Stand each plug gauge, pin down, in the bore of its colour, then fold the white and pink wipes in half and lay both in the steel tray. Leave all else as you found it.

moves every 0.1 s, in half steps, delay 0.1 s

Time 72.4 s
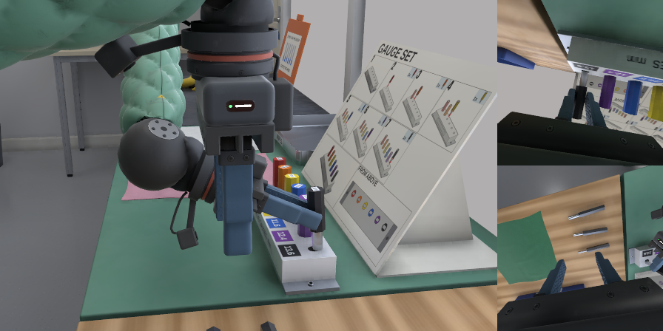C517 R497545353500600500486500599055e379515313 L522567413592539500500500600021e443498528

L497498504
L497500504500500502500
L498502502
hold
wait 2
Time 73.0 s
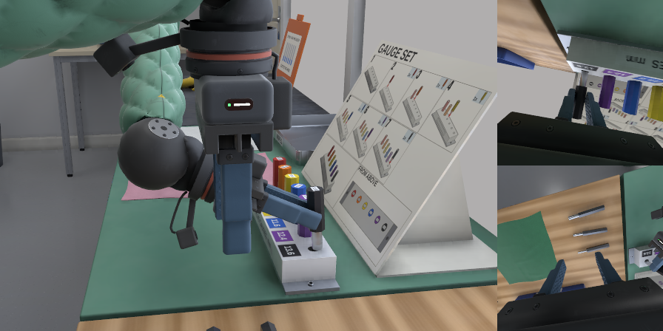C517 R496545354500600500486500599055e379515313 L522567413592539500500500600021e443498528

L500502502
hold
L498502500
hold
L496500501
L495500503
L497500506
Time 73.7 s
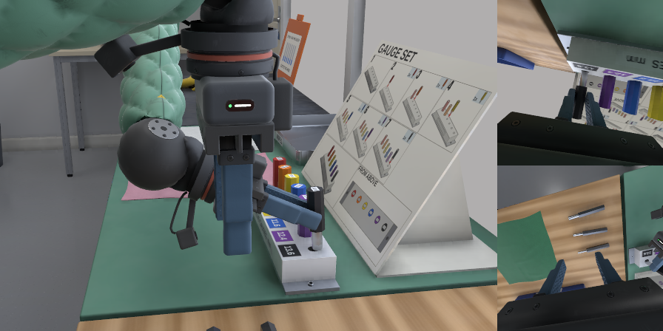C517 R497545353500600500486500599055e379515313 L522567413592539500500500600021e443498528

hold
L499500504
L501500504
hold
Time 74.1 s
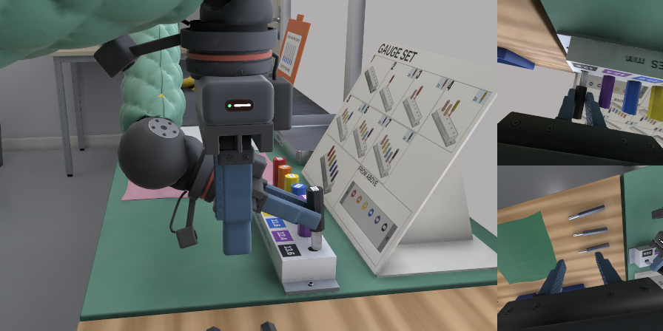C517 R496545353500600500486500599055e379515313 L522567413592540500500500600021e443498528

L502502502
L502502500
L502500498
hold
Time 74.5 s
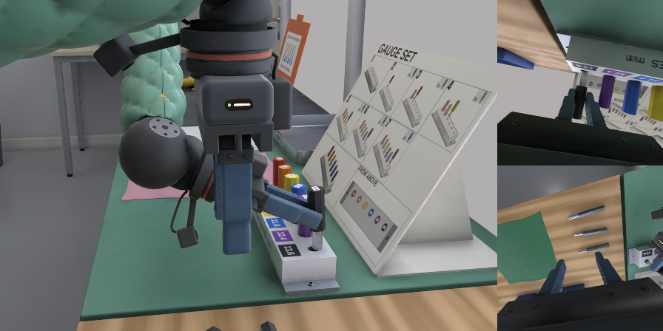C517 R496545354500600500486500599055e379515313 L522567413592540500500500600021e443499528

L498502498500500500500
L494500497
L492500499
L492500499
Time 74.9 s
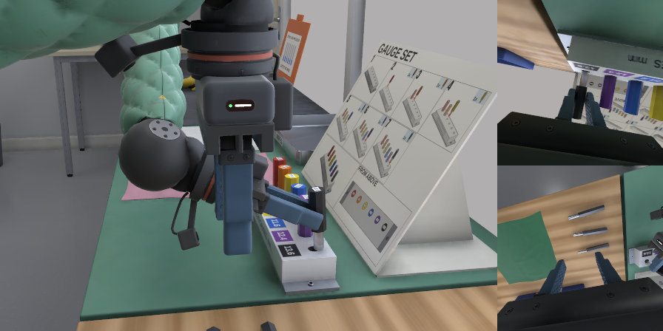C517 R497545354500600500486500599055e379515313 L522567412592539501499500600020e443499527

L492500501
L491500502
hold
L498500502
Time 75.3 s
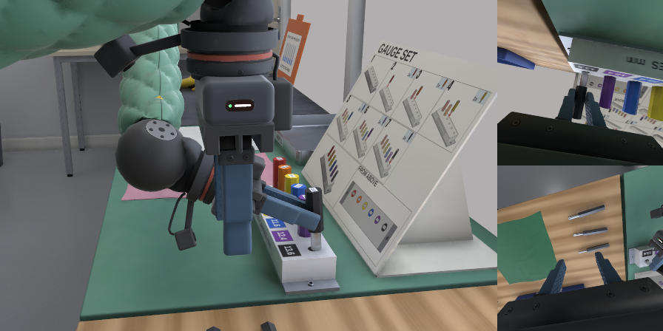C517 R496545353500600500486500599055e379515313 L521568412592539500500500600020e443499528

L500500502
hold
L500502502
hold
L499500506
hold
L501500508
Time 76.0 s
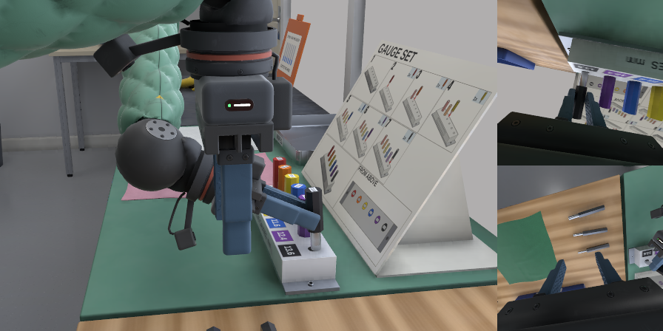C517 R496545353500600500486500599055e379515313 L521568413592539500500500600020e443499528

hold
L501500508
hold
hold
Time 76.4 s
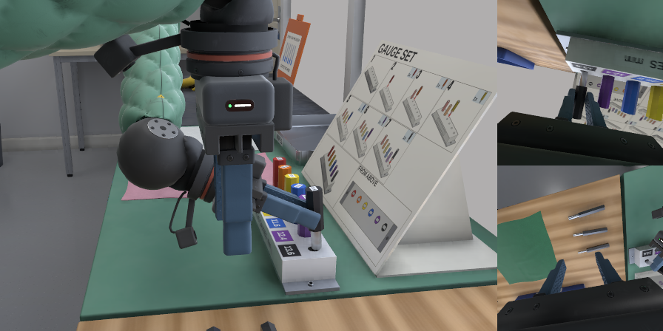C517 R496545353500600500486500599055e379515313 L522568413592539500500501600020e443499529

L503500505
L505500507
hold
L503502505
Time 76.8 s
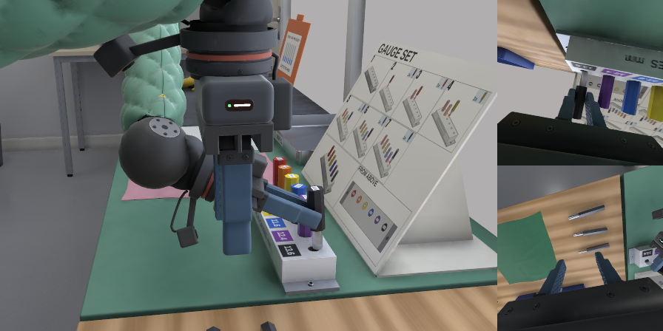C517 R496545353500600500486500599055e379515313 L522567413592540499500501600020e443499529

L506500503
hold
L504500503
L500500498
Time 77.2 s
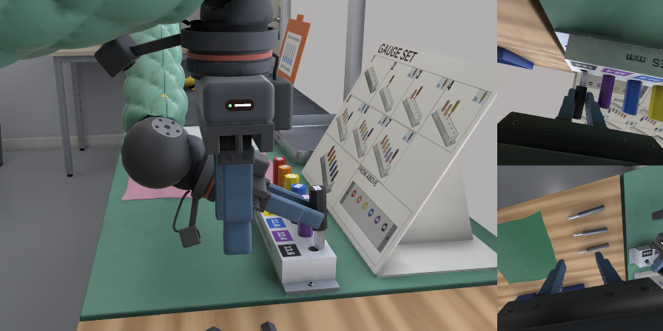C517 R497545354500600500486500599055e379515313 L523567413592540500500500600020e443499529

L501500496
L497500495
L494500497
L493500495
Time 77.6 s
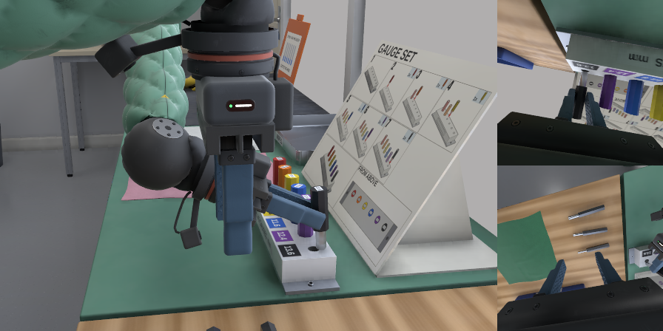C517 R497545354500600500486500599055e379515313 L523567413592539501499500600020e443499528

L491500494
L491500496
L490500500
hold
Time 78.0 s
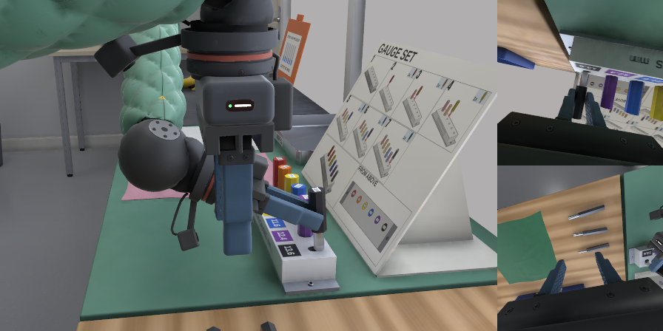C517 R497545353500600500486500599055e379515313 L522567412592539500499500600020e443500527

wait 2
L493500503
hold
L495502503
L495500505
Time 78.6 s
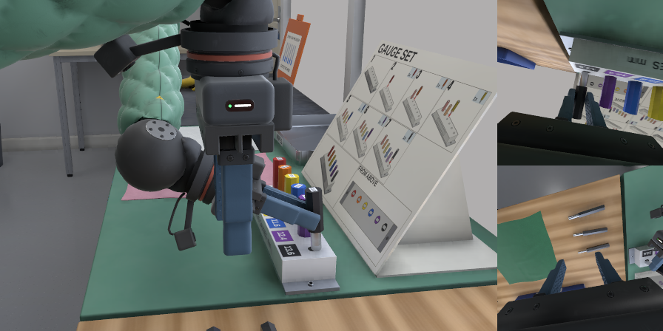C517 R496545353500600500486500599055e379515313 L521567412592539500500500600020e443499528

hold
L497500506
L497500504
L498500502
